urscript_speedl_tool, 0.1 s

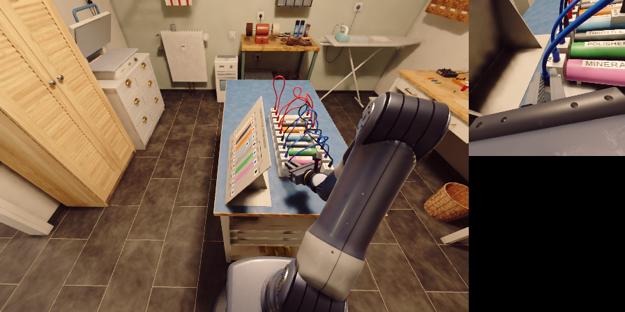R 241 605 509, -34 41 85, 92 -3 38, 13. Base. Camera 692, 0 74 68, 100 0 0

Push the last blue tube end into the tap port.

speedl(in_tool([0.000, 0.000, 0.000, 0.00, 0.00, 0.00]), a=5)
rq_move(255)
set_base([0.000, 0.000, 0.00])
